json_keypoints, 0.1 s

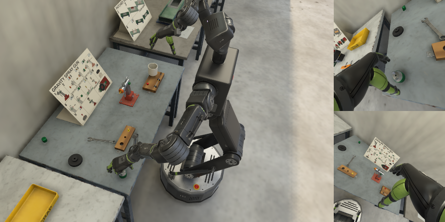R 294 36 1298, 0 0 -100, 100 0 0, 96, tips 15 -12 123, 21 106 124, 4 106 125, -13 107 122, -28 104 102. L 349 489 836, 0 0 -100, -89 -45 -1, 94, tips 15 8 124, 23 -100 125, 6 -101 125, -10 -40 66, -21 -39 59. Base. Camera 0 1000 2042, 16 -62 -77, -95 -31 6
{"right": {"points": [294.0, 35.7, 1418.4, 235.9, 35.5, 1298.5, 351.9, 35.6, 1298.4], "thumb": [14.9, -12.0, 123.1], "index": [21.1, 105.6, 124.2], "middle": [3.9, 106.3, 125.3], "ring": [-12.6, 106.7, 121.6], "little": [-28.2, 104.3, 102.2]}, "left": {"points": [348.0, 488.8, 955.9, 297.8, 463.6, 835.6, 399.3, 514.4, 836.2], "thumb": [14.8, 7.8, 124.0], "index": [23.3, -100.4, 125.2], "middle": [6.0, -101.1, 125.0], "ring": [-9.7, -40.1, 65.7], "little": [-21.4, -38.7, 59.3]}, "base": [0.0, 0.0, 0.000]}

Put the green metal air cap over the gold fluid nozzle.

{"right": {"points": [294.0, 35.6, 1418.4, 236.1, 35.5, 1298.4, 352.1, 35.6, 1298.4]}, "left": {"points": [347.8, 489.4, 952.5, 301.2, 466.1, 832.2, 395.4, 513.2, 832.8], "thumb": [14.7, 2.6, 124.7], "index": [23.3, -97.3, 125.3], "middle": [6.0, -97.3, 125.0], "ring": [-9.8, -40.0, 65.3], "little": [-21.1, -38.7, 58.9]}}
